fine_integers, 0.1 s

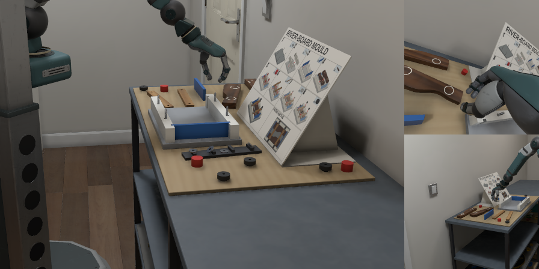R 334 -517 980, 18 0 -98, 23 -97 4, 22, tips 15 28 124, 21 65 125, 4 66 126. Base. Camera -1150 -1427 1405, 79 51 -34, 55 -84 2
33378,-51749,97967,30853,3627,2794,2231,1539,2822,12424,2107,6532,12550,397,6574,12567,0,0,0

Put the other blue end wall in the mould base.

37429,-47844,96926,30630,6073,2013,2202,1555,2816,12421,2104,6539,12548,399,6581,12564,7,0,-6
